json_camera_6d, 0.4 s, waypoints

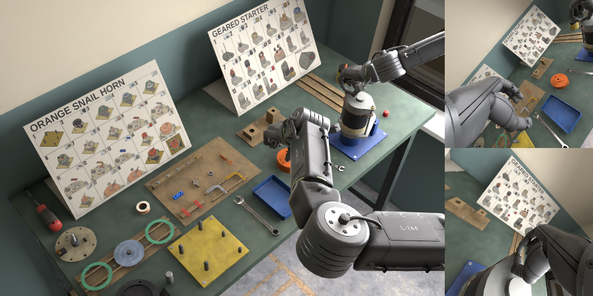R 373 -168 1472, -1 61 79, -51 -69 52, 0, tips 13 30 90, 16 48 93, 5 37 55, -8 35 50, -18 34 45. L 146 6 1194, 1 67 74, 44 66 -61, 37, tips 13 -14 105, 20 -64 105, 6 -64 106, -8 -34 55, -18 -32 50. Base. Camera 1164, -1 -67 -74
{"right": {"position": [0.373, -0.168, 1.472], "rotation": [-0.863, 0.394, -0.317, -0.506, -0.689, 0.519], "gripper": 0.000, "thumb": [0.013, 0.030, 0.090], "index": [0.016, 0.048, 0.093], "middle": [0.005, 0.037, 0.055], "ring": [-0.008, 0.035, 0.050], "little": [-0.018, 0.034, 0.045]}, "left": {"position": [0.146, 0.006, 1.194], "rotation": [0.899, -0.332, 0.286, 0.438, 0.664, -0.606], "gripper": 0.037, "thumb": [0.013, -0.014, 0.105], "index": [0.020, -0.064, 0.105], "middle": [0.006, -0.064, 0.106], "ring": [-0.008, -0.034, 0.055], "little": [-0.018, -0.032, 0.050]}, "base": [0.000, 0.000, 0.000]}

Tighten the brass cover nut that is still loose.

{"right": {"position": [0.374, -0.168, 1.472], "rotation": [-0.928, 0.296, -0.225, -0.372, -0.739, 0.563], "gripper": 0.000, "thumb": [0.019, 0.050, 0.077], "index": [0.021, 0.027, 0.075], "middle": [0.005, 0.037, 0.054], "ring": [-0.008, 0.036, 0.048], "little": [-0.018, 0.035, 0.044]}, "left": {"position": [0.146, 0.006, 1.193], "rotation": [0.899, -0.331, 0.287, 0.438, 0.665, -0.605], "gripper": 0.037, "thumb": [0.014, -0.015, 0.105], "index": [0.020, -0.064, 0.105], "middle": [0.006, -0.064, 0.106], "ring": [-0.008, -0.034, 0.055], "little": [-0.018, -0.032, 0.049]}, "base": [0.000, 0.000, 0.000]}
